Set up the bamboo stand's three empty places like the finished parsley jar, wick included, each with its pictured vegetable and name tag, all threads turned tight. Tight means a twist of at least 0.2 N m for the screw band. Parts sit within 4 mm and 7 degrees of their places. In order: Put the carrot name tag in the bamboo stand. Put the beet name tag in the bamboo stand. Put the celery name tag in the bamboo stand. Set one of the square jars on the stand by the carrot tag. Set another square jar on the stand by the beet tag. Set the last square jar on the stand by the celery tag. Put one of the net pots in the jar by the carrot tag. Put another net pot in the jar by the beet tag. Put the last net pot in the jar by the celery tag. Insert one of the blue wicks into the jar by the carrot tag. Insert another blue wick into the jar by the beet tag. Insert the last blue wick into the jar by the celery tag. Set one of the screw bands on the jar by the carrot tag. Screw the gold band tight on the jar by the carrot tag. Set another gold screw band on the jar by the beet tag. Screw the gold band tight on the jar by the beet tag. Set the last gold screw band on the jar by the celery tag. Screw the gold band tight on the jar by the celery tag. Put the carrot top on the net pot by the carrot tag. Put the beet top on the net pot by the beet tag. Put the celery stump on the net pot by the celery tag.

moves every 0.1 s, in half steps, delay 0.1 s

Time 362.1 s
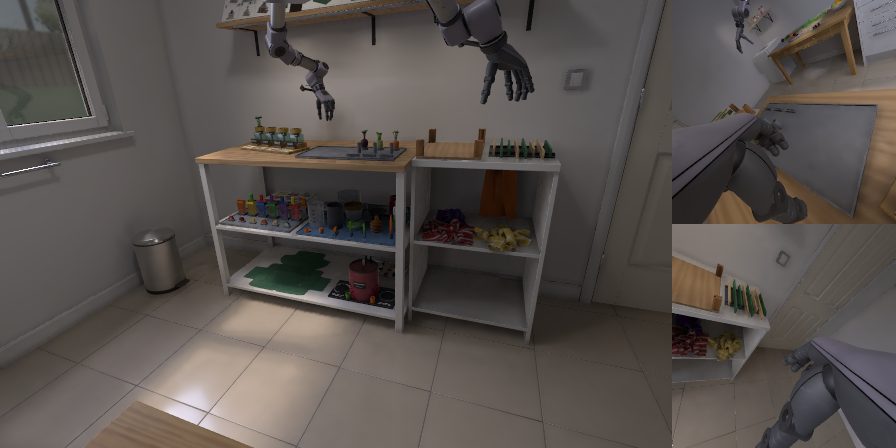C522 R616521518500600500589500546096t515488623i526605624m505606625r484606622l460602603e535432468 L485548742500600500445500584068t515495624i524411626m505412625r489460566l473462560e439463703

hold
hold
hold
L516502492500494500500t500499500i500501500m500501500
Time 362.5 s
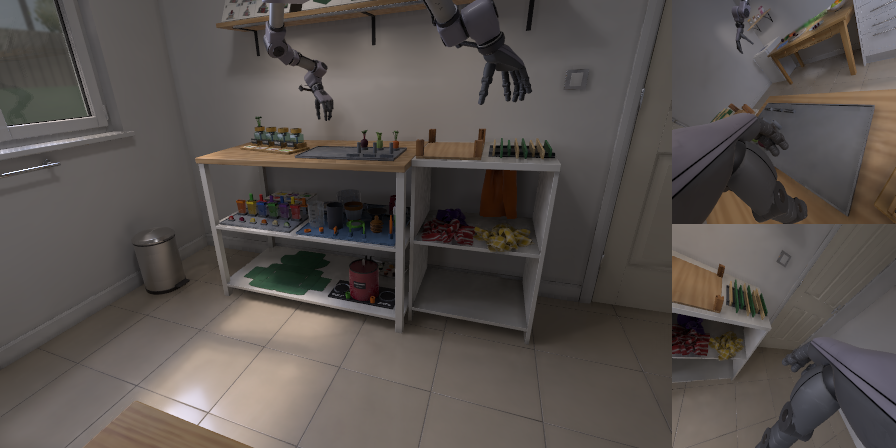C522 R615521518500600500589500547096t515488623i526605624m505606625r484606622l460602603e534432469 L483548742500600500445500583068t515495624i524411626m505412625r489460566l473462560e438463704

L537504481500488500500t500495500i500504500m500505500
L565506465500480500500
L587508454500474500500t500495500i500504500m500505500
L603510443500470500500t500496500i500505500m500505500
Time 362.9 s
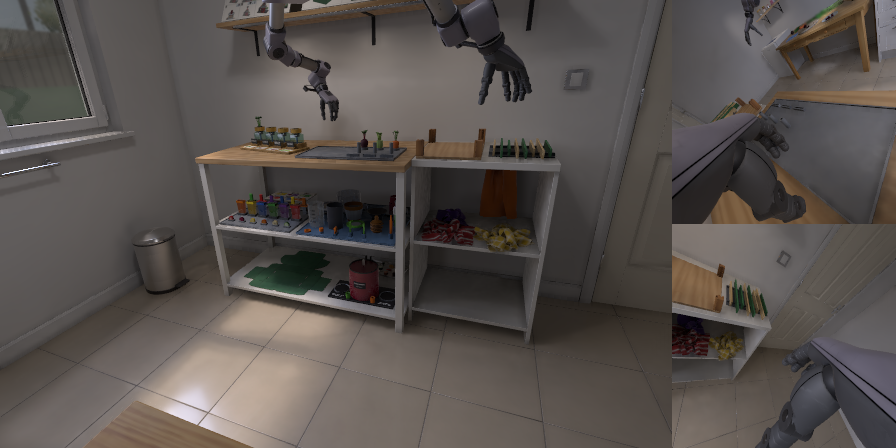C522 R615521518500600500589500547096t515488623i526605624m505606625r484606622l460602603e534432469 L495549736500600500434500576059t515490624i524416626m505417625r489460566l473462560e438466699

L611510440500466500500t500496500
L615510440500464500500t500499500i500501500m500501500
L616510441502464499500t501492499i500504499m500504499r500500499l500500499
L616510441502466499500t500499500i500502500m500501500r500500501l500501500
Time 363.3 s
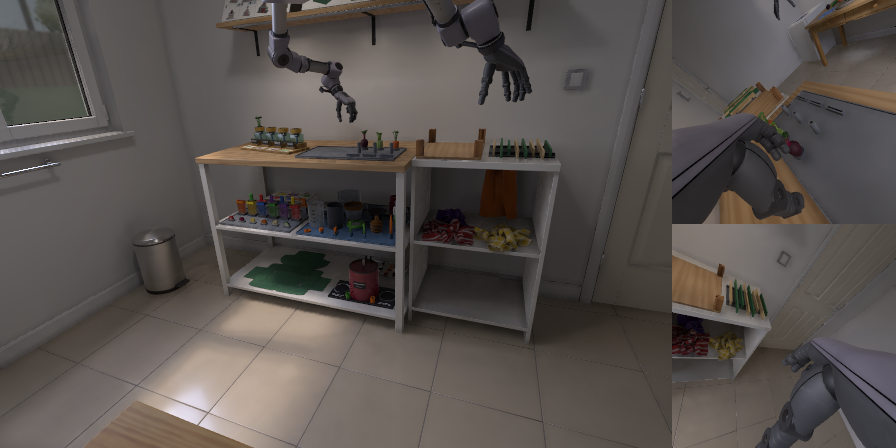C522 R615521518500600500589500546096t515488623i526605624m505606625r484606622l460602603e534432469 L516551725499600500420500560052t515487624i524419625m505420625r489460566l473462559e443474691

L613510440501466497500t500494500i500504500m500503500r500500499l500500499
L613510440499466498500t500502500i500499500m500499500r500500501l500500501
L613510440500464500500t500502500i500499500m500499500
L613510440500464500500
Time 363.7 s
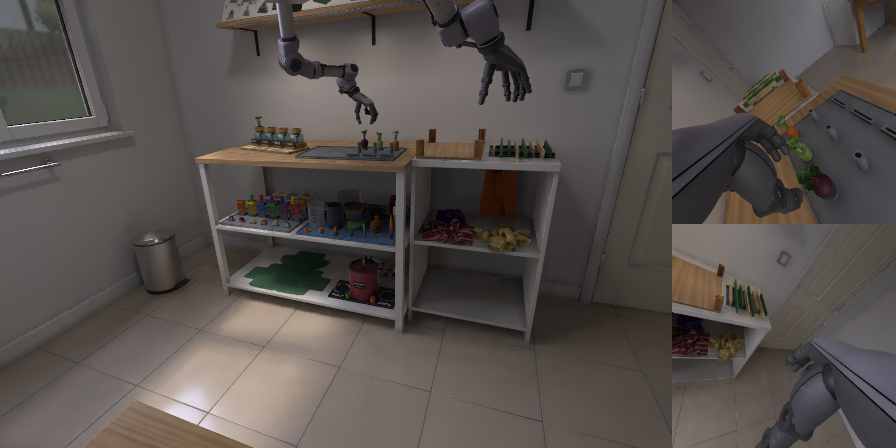C522 R615521518500600500589500546096t515488623i526605624m505606625r484606622l460602603e534432469 L543554711500600499406500535048t515484624i523421625m505421625r489460566l473463560e462485673

L613510440502466499500
L610510442502466499500
L595508449503470501500
L572506461501478502500
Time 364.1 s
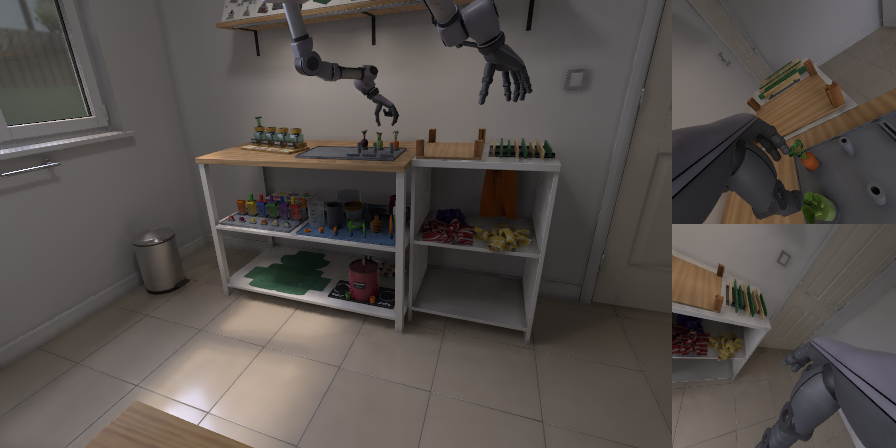C522 R615521518500600500589500546096t515488623i526605624m505606625r484606622l460602603e534432469 L563555701500600499401500514049t515485624i523421625m505421625r489460566l473463560e476486661

L553504471500484500500
L525502487
L505502497502498499500
hold
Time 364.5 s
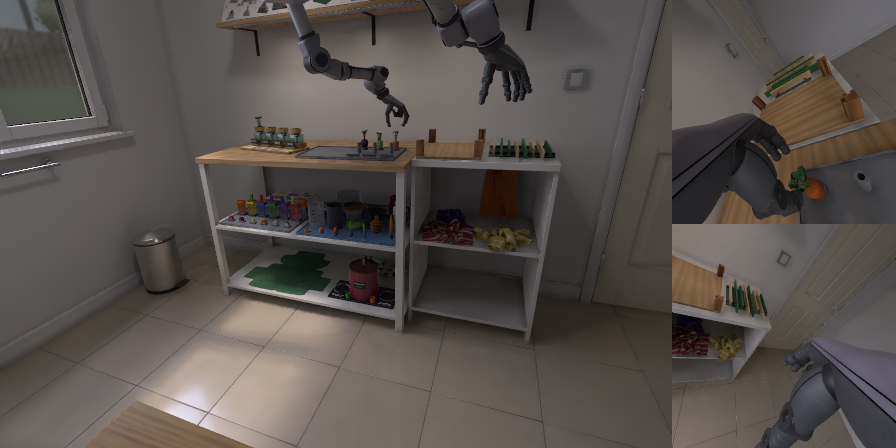C522 R615521518500600500589500547096t515488623i526605624m505606625r484606622l460602603e534432469 L572556696500600500400500504049t515485624i523421625m505421625r489460566l473463560e486485654

hold
hold
L500500500
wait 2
L497516499
L496534497
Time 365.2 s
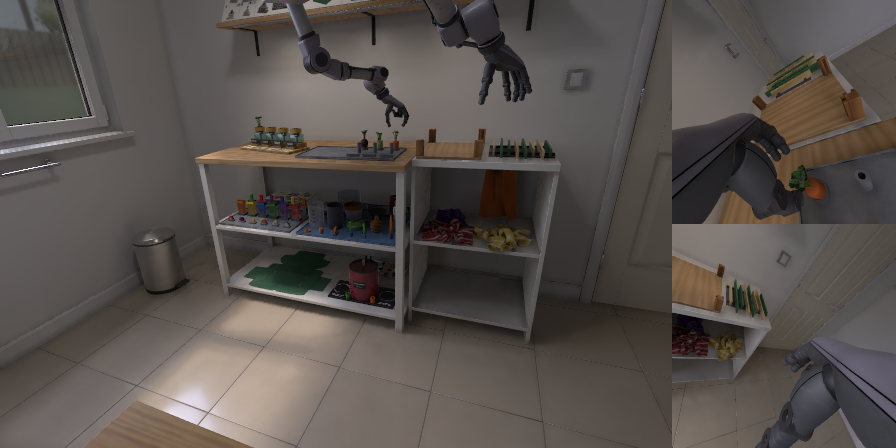C522 R615521518500600500589500547096t515488623i526605624m505606625r484606622l460602603e534432469 L572556696500600500400500504049t515485624i523421625m505421625r489460566l473463560e485485654

L496548497
L498552501t500498500i500502500m500501500
L501554502t500495500i500505500m500505500
L500554500t500495500
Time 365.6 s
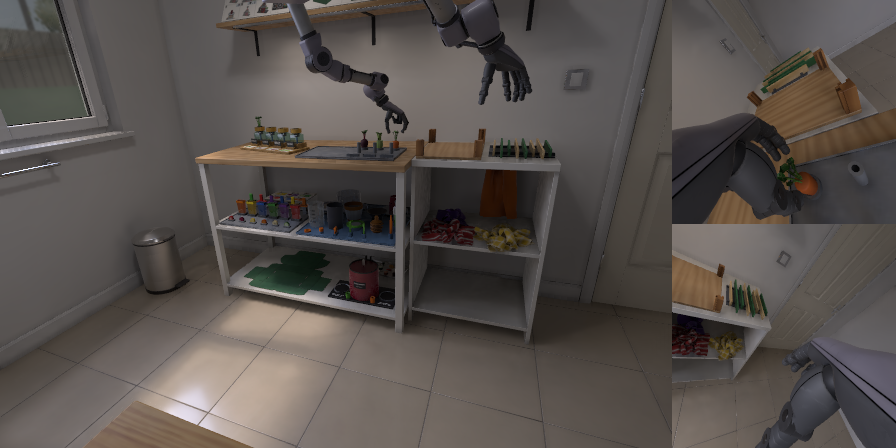C522 R615521518500600500589500547096t515488623i526605624m505606625r484606622l460602603e534432469 L571566696500600500400500504047t515484624i523422625m505422625r489460566l473463560e489483657

L500550500t500496500i500505500m500505500
L500540500t500496500i500505500m500505500
L500522500t500496500i500505500m500505500
L502508499t500496500i500505500m500505500
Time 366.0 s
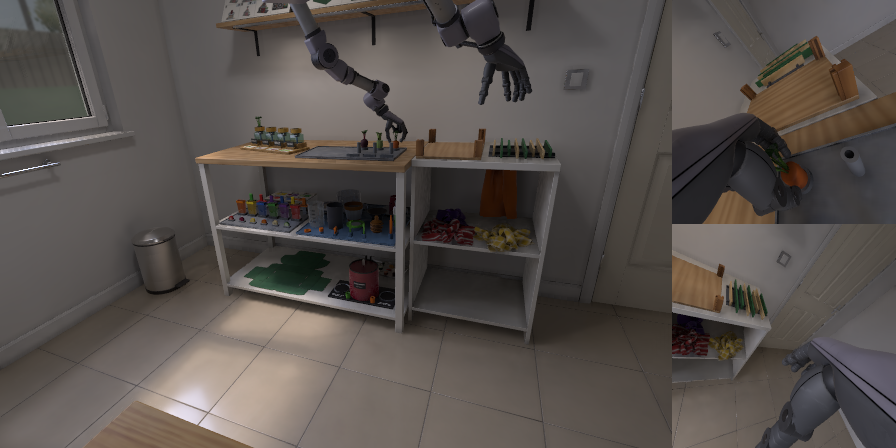C522 R615521518500600500589500547096t515488623i526605624m505606625r484606622l460602603e534432469 L571576696500600500400500504035t515479624i523429625m505429625r489460566l473463560e495480661

Lt500496500i500505500m500505500
Lt500496500i500505500m500505500
Lt500496500i500505500m500505500
Lt500501500i500501500m500505500
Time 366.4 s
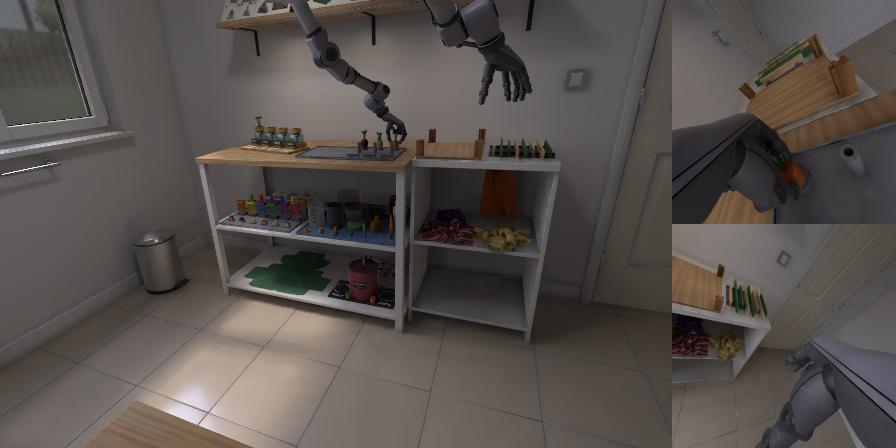C522 R615521518500600500589500547096t515488623i526605624m505606625r484606622l460602603e534432469 L572576696500600500400500504026t515475625i522434626m505435625r489460566l473463560e495480661

Lt500497499i500502499m500501499l500500499
Lt500492498i500503499m500501499r500500497l500500498
Lt500493499i500502500m500500499l500500497
Lr500500497
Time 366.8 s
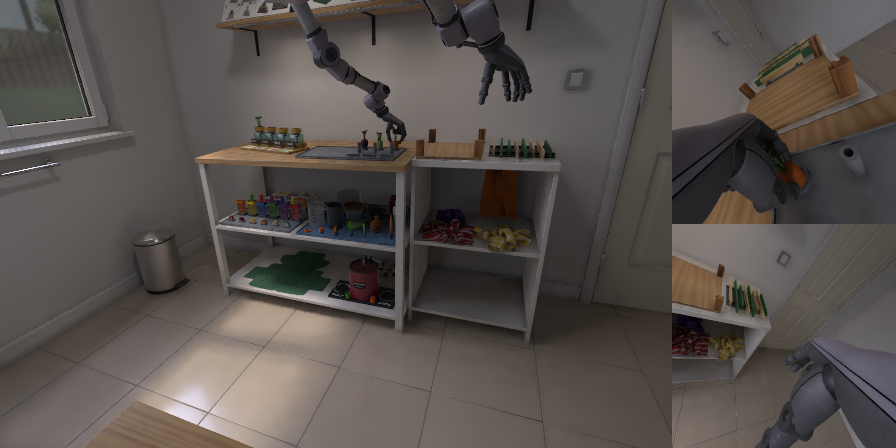C522 R615521518500600500589500547096t515488623i526605624m505606625r484606622l460602603e534432469 L572576696500600500400500504024t515475624i522435625m505435625r489460565l473463558e495480661

Lt501496499i500503499m500502499r500500497l500500498
Lr500499498l500499498
L500498500
L500482500
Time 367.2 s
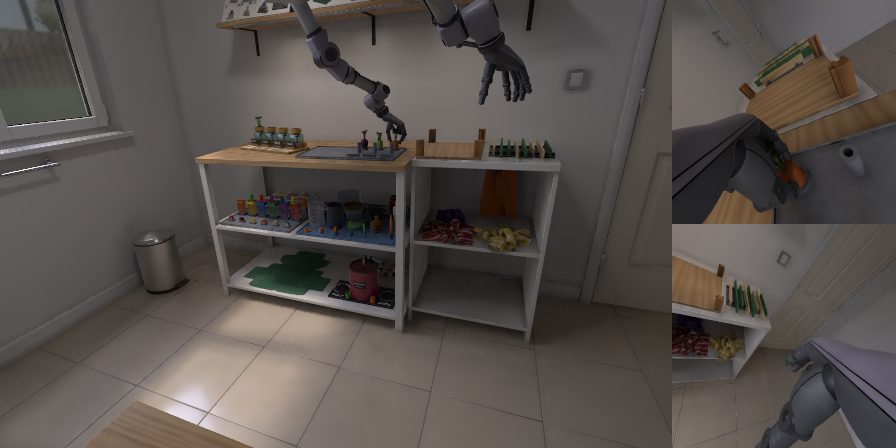C522 R615521518500600500589500547096t515488623i526605624m505606625r484606622l460602603e534432469 L572576696500600500400500504024t515475624i522435625m505435625r489460562l473462556e495480661

L500460500
L500428500t501495500r500500499l500500499
L498404501
L498390501t501494499r500500499
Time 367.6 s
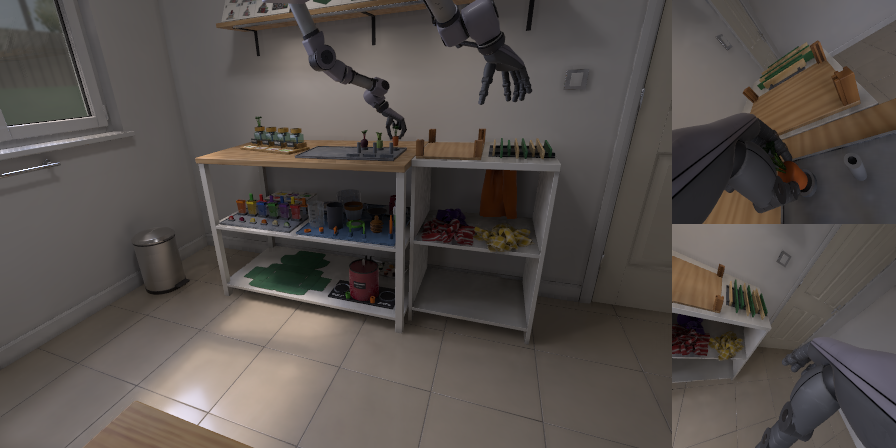C522 R615521518500600500589500547096t515488623i526605624m505606625r484606622l460602603e534432469 L572568696500600500400500504025t515475624i522435625m505435625r489459561l473462555e489483657

L498388501t500493499i500504500m500503500r500499499
L500406500l500499499
L500432500i500504499m500503499r500500499
L500456500
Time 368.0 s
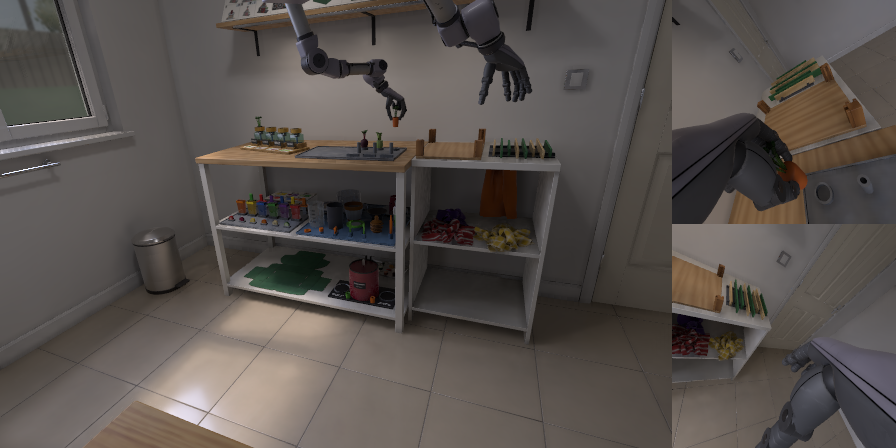C522 R615521518500600500589500547096t515488623i526605624m505606625r484606622l460602603e534432469 L571545696500600500400500504024t515474625i522435626m505436626r488458560l473461554e482486652

L503470501
L502486499
hold
hold
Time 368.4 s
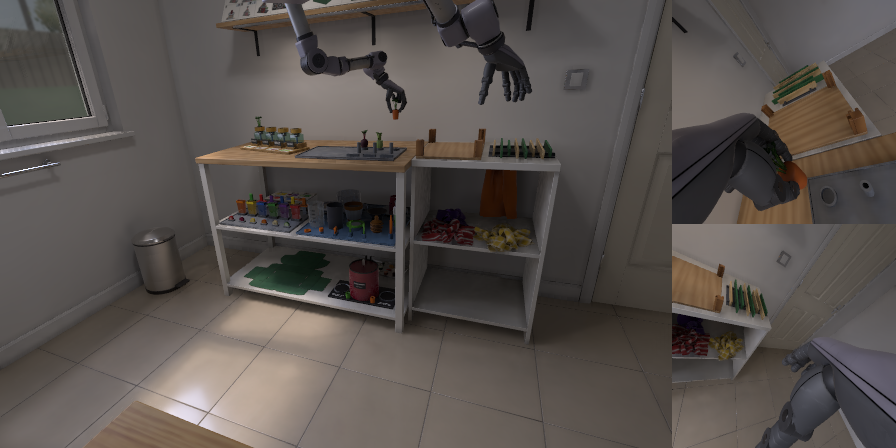C522 R615521518500600500589500547096t515488623i526605624m505606625r484606622l460602603e534432469 L571540696500600500400500504024t515474625i522435625m505436625r488459559l472461553e483486652

hold
B499501504
B497504516
B495509534
B492513551
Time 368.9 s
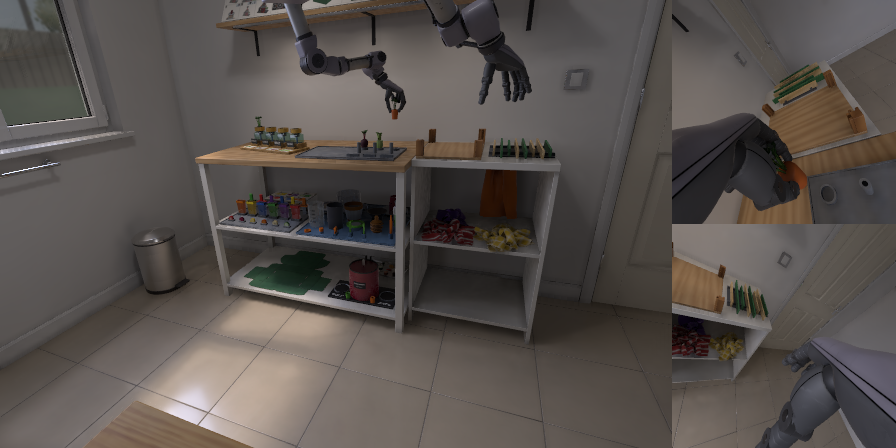C522 R616521522500600500587500549096t515488623i526605624m505606625r484606622l460602603e538432472 L568540698500600500400500502024t515474625i522435625m505436625r488459559l472461553e478486653

B490516562
B488517568
B489516568
B489515564
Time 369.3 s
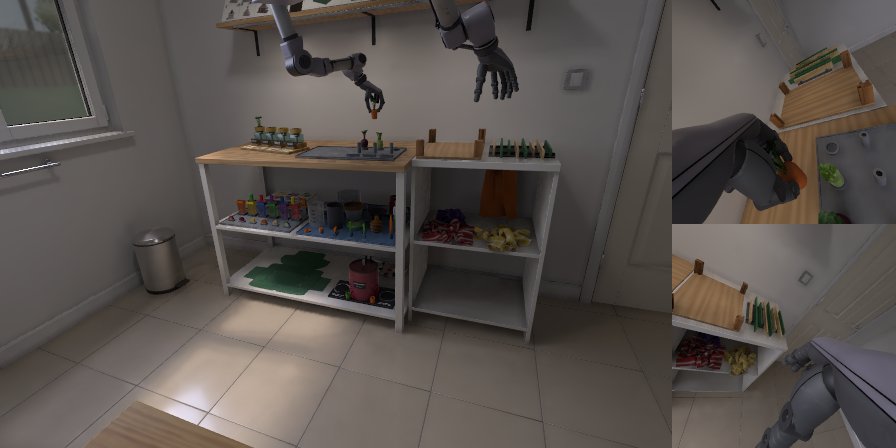C522 R619521548500600500579500562096t515488623i526605624m505606625r484606622l460602603e548432485 L544540715500600500401500486024t515474625i522435625m505436625r488459559l472461553e465486655

L500500500 B491513553
B494510539
B497505521
hold
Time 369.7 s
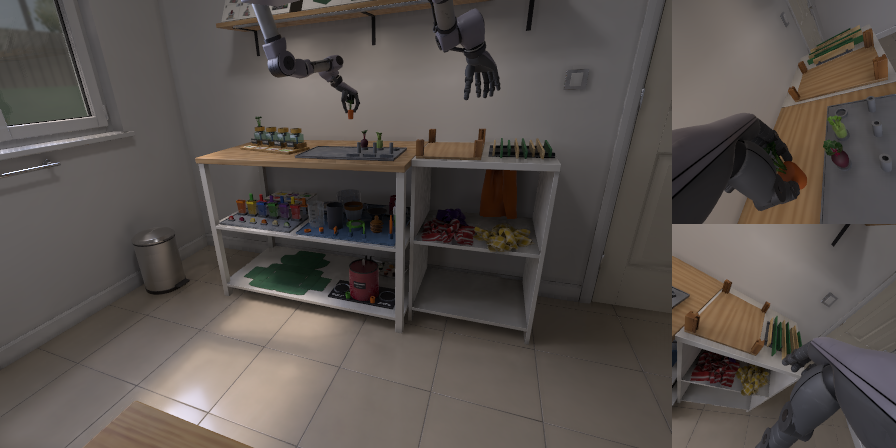C522 R618521574500600500568500573096t515488623i526605624m505606625r484606622l460602603e558432500 L517540727500600500404500471024t515474625i522435625m505436625r488459559l472461553e448486656

hold
Lt502493498
hold
hold
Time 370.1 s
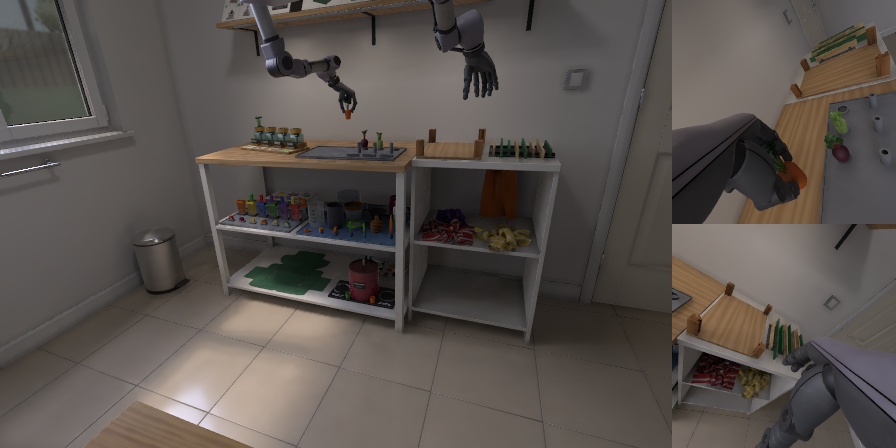C522 R618521575500600500567500574096t515488623i526605624m505606625r484606622l460602603e559432501 L516540727500600500405500470024t515474625i522435625m505436625r488459559l472461553e448486655

hold
L481500507500498500500
L458500519500496500500
L425502533500494500500
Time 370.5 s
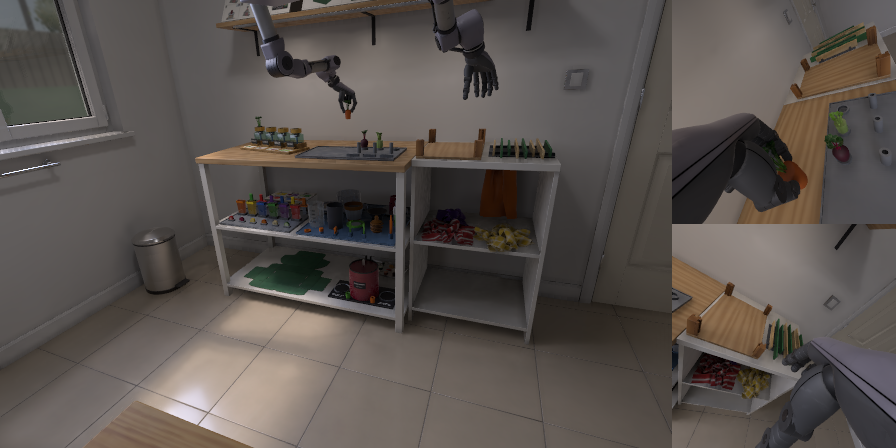C522 R618521575500600500567500574096t515488623i526605624m505606625r484606622l460602603e559432501 L515540728500600500405500469024t516474624i522435625m505436625r488459559l472461553e447486656

L401502543500492500500
L384502550500490500500t499494499
L378502551500488500500
L376502552500488500500
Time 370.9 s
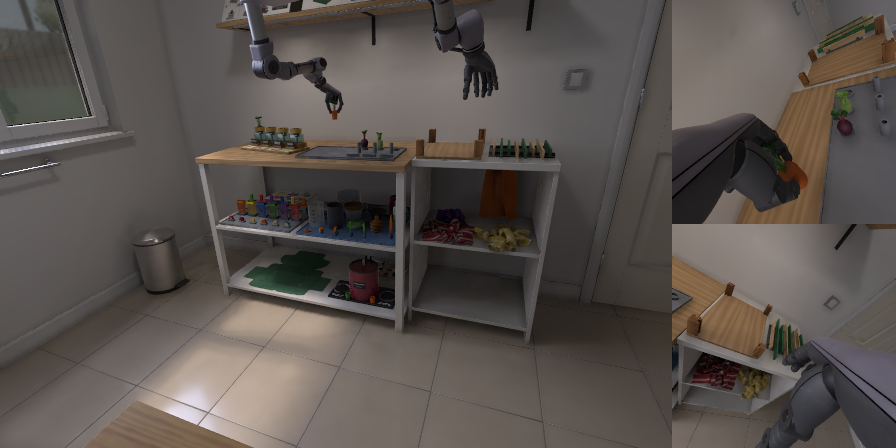C522 R618521575500600500567500574096t515488623i526605624m505606625r484606622l460602603e559432501 L493540737500600500407500463024t515474624i522435625m505436625r488459559l472461553e424486663

L372504553500488500500
L373502555500488500500
L377502553500488500500
L373502555500488500500
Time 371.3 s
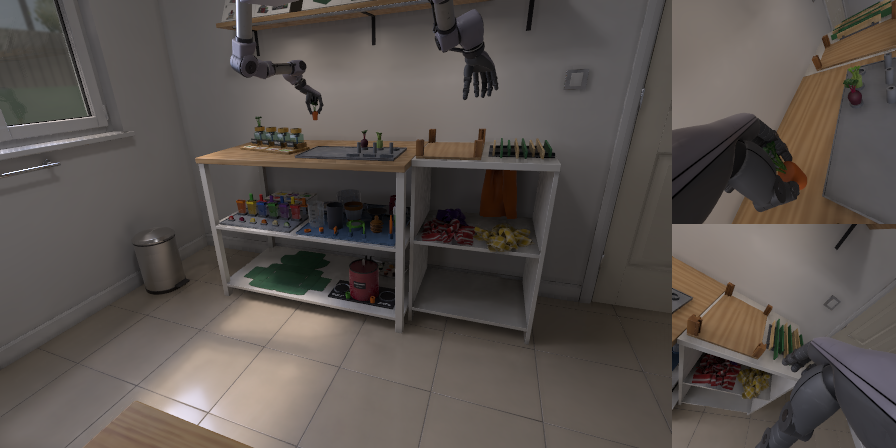C522 R618521575500600500567500574096t515488623i526605624m505606625r484606622l460602603e559432501 L467541748500600500411500455024t515474624i522435625m505436625r488459559l472461553e400478672

L377502553500488500500
L375502554500488500500
L375502554500488500500
L373504555501488502500t502493498
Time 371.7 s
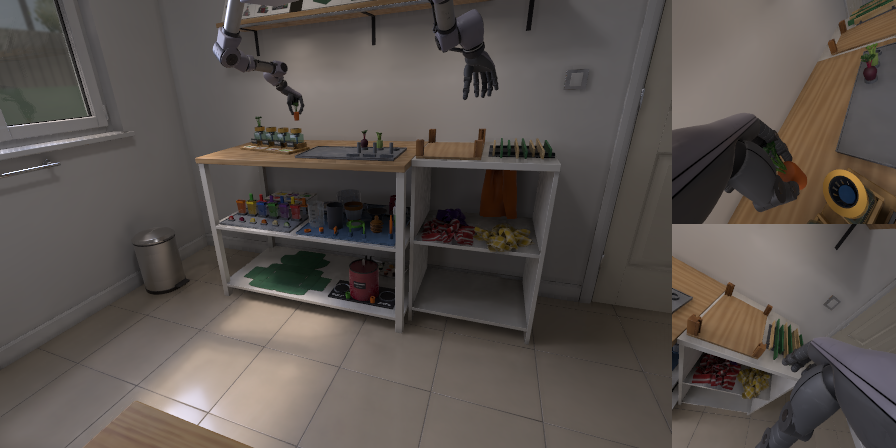C522 R618521575500600500567500574096t515488623i526605624m505606625r484606622l460602603e559432501 L444541758500600500414500448024t515474624i522435625m505436625r488459559l472461553e387469678

L375502554501488502500
L388502548500490500500
L406502541500492500500
L434506529500494500500
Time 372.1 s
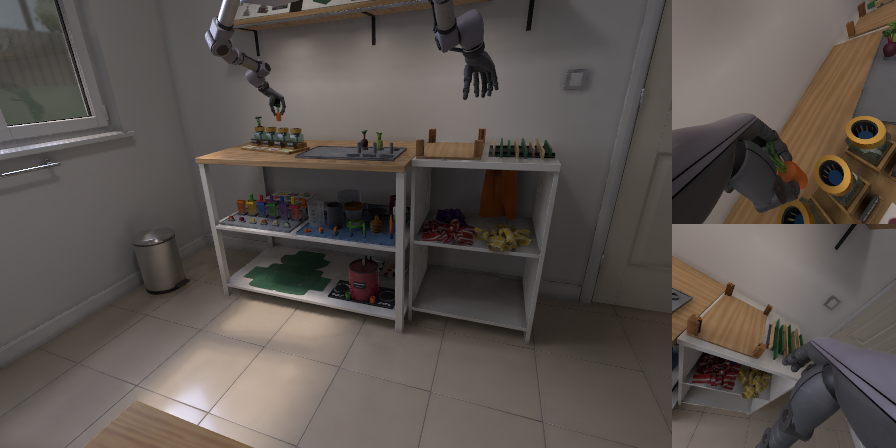C522 R618521575500600500567500574096t515488623i526605624m505606625r484606622l460602603e559432501 L416541770500600500419500441024t516474624i522435625m505436625r488459559l472461553e379457688

L454514521
L476524510498498501500
L491532505
L498522501t500494499
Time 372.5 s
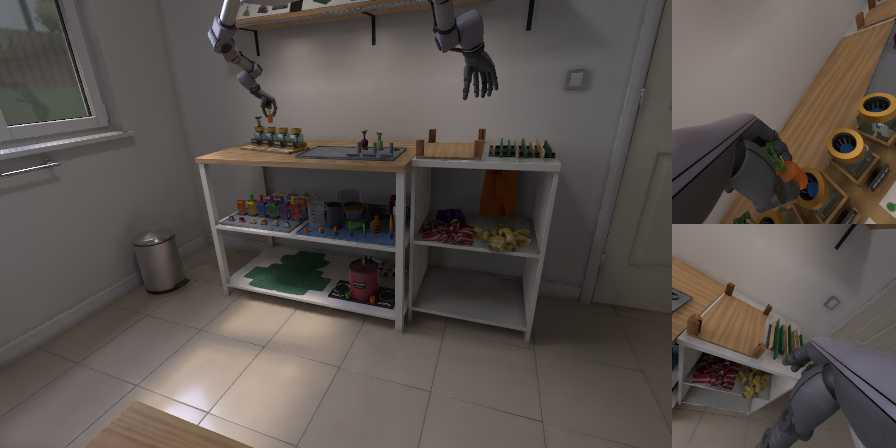C522 R618521575500600500567500574096t515488623i526605624m505606625r484606622l460602603e559432501 L408544774500600500421500439024t516474624i522435625m505436625r488459559l472461553e382457690

L500508500501500502500
L500500500
hold
hold
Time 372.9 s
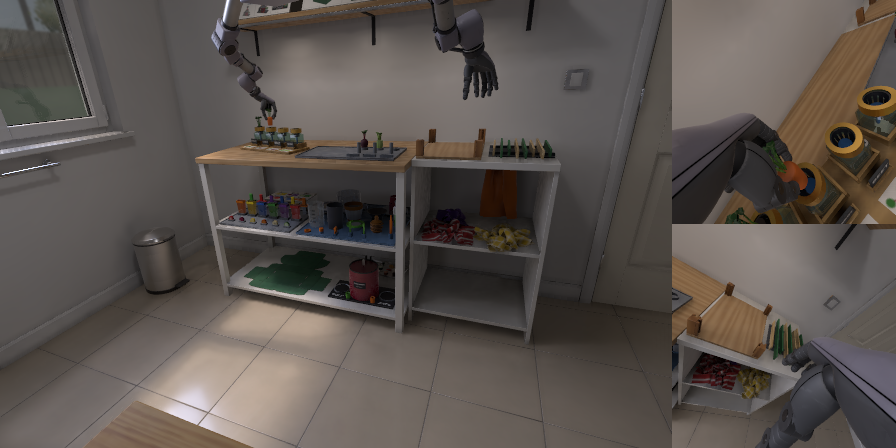C522 R618521575500600500567500574096t515488623i526605624m505606625r484606622l460602603e559432501 L408547774500600500421500439024t515474624i522435625m505436625r488459559l472461553e385459691

hold
hold
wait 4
L501502502498492496500
L501506502497486495500
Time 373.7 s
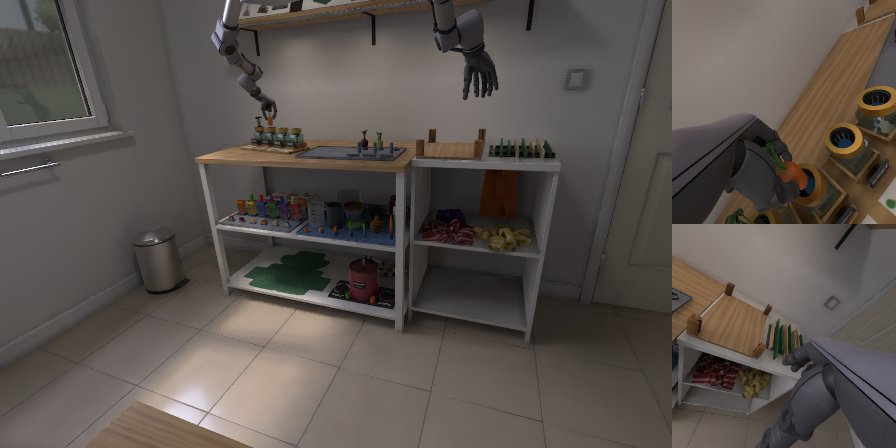C522 R618521575500600500567500574096t515488623i526605624m505606625r484606622l460602603e559432501 L408547774500600500422500438024t515474624i522435625m505436625r488459559l472461553e385459691

L499516503497486495500
L498522501498492496500
L501528502499496498500
L500530500
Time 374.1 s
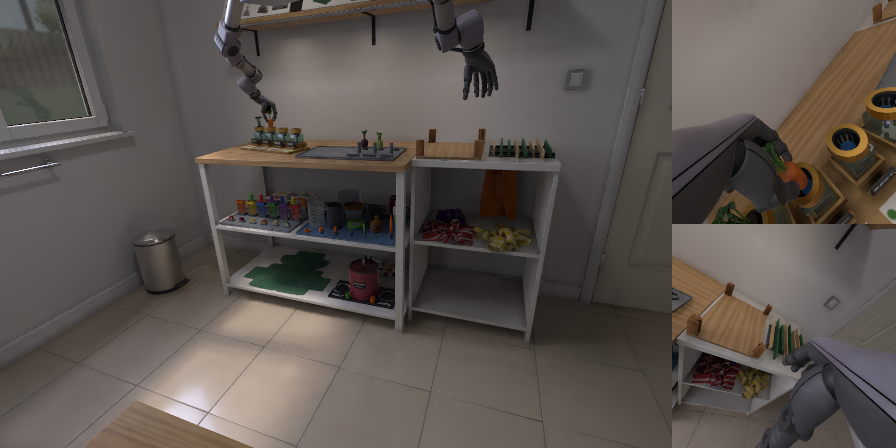C522 R618521575500600500567500574096t515488623i526605624m505606625r484606622l460602603e559432501 L408551774503600498426501433024t515474624i522435625m505436625r488459559l472461553e387460691

L500530500
L500526500t500496500i500502500m500502500
L500518500t500499500i500501500m500501500
Lt500501500i500499500m500499500
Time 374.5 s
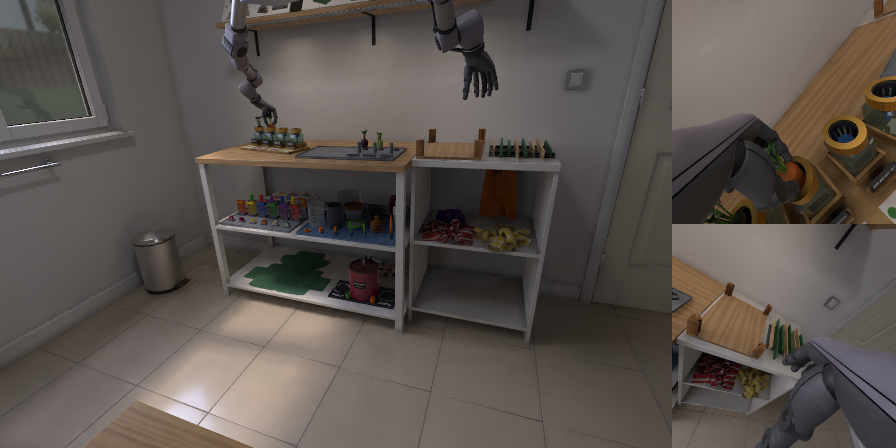C522 R618521575500600500567500574096t515488623i526605624m505606625r484606622l460602603e559432501 L408556774503600498426501432023t515474624i522435625m505436625r488459559l472461553e395462695

L499504498
Lt500501500i500499500m500499500
Lt500501500i500499500m500499500
Lt500503500i500497500m500496500
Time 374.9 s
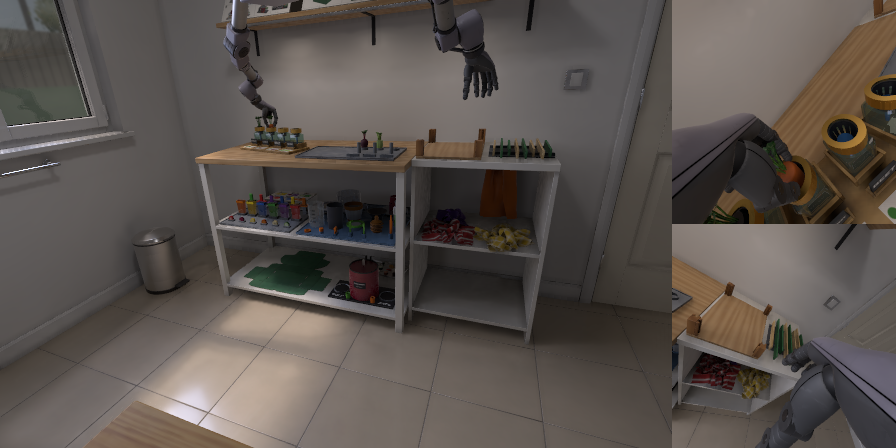C522 R618521575500600500567500574096t515488623i526605624m505606625r484606622l460602603e559432501 L408557774503600498426501432026t515475624i522434625m505435625r488459559l472461553e396462696

Lt500507500i501492500m500491500r500501502l500501502
Lt500509500i501490500m500489500r500501504l500501504
Lt500506500r500501505l500501504
Lt500502500r500500504l500501503
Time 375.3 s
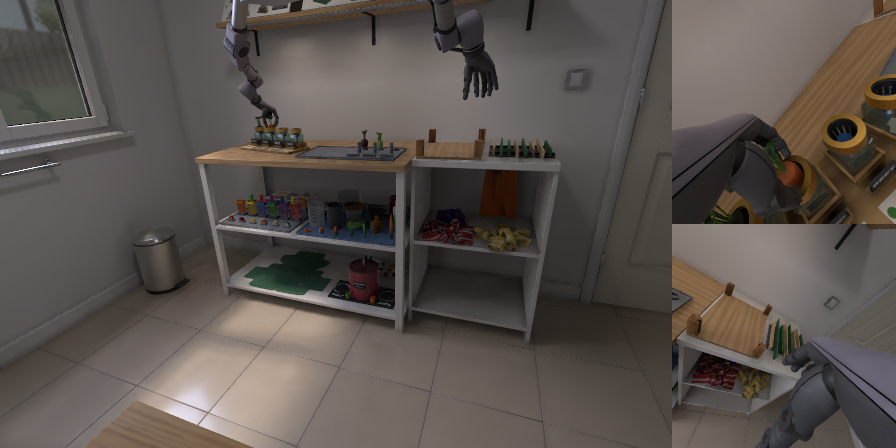C522 R618521575500600500567500574096t515488623i526605624m505606625r484606622l460602603e559432501 L408557774503600498426501432045t515484624i523424625m505423625r489460563l473462557e396462696

Lr500500503l500501502
L498484501
L498462501l500500501
L496434500
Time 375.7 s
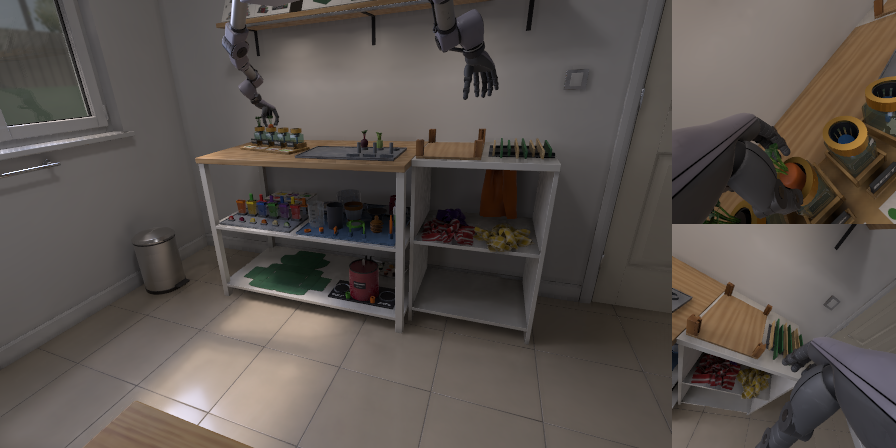C522 R618521575500600500567500574096t515488623i526605624m505606625r484606622l460602603e559432501 L408555775503600498426501432046t515484624i523423625m505422625r489460566l473463559e395462695

L500410500
L502408499
L504424498
L504450498
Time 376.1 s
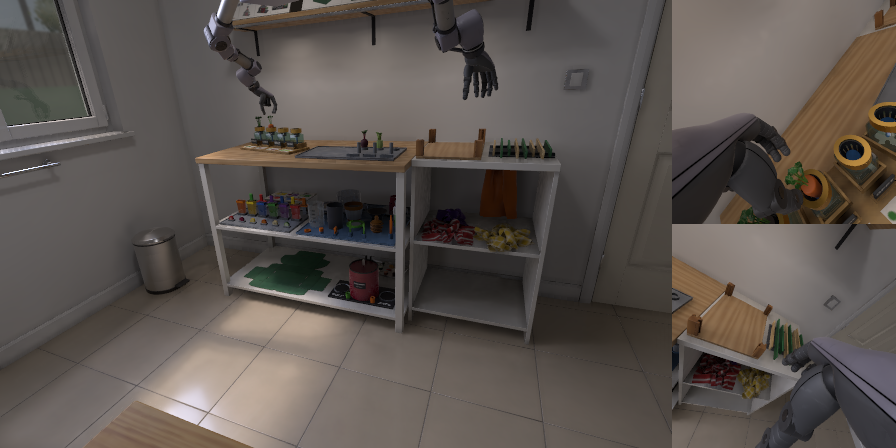C522 R618521576500600500567500574096t515488623i526605624m505606625r484606622l460602603e559432501 L408538775502600498426501432046t515484624i523423625m505422625r489460566l473463559e378454689

L502468499
L502484499
L500494500
hold
